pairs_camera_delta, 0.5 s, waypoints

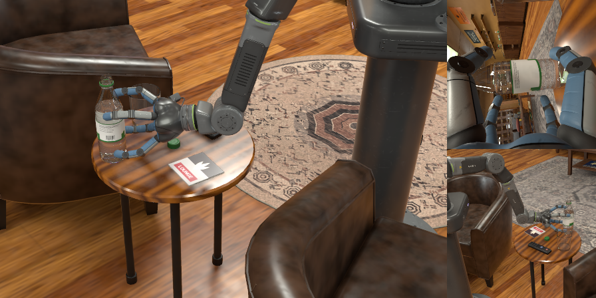R -237 -59 1537, -99 7 15, 4 98 -18, 125, tips 0 -71 147, 70 0 147, 0 69 147, -70 0 147. Camera 1433, 2 -82 -57

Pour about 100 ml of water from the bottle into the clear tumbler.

position x=-17 y=+5 z=+5 rotation rx=+0.1 ry=-2.8 rz=+4.1 grip=-13 thumb thumb_x=+0 thumb_y=+7 thumb_z=+0 index index_x=-7 index_y=+0 index_z=+0 middle middle_x=+0 middle_y=-7 middle_z=+0 ring ring_x=+7 ring_y=+0 ring_z=+0
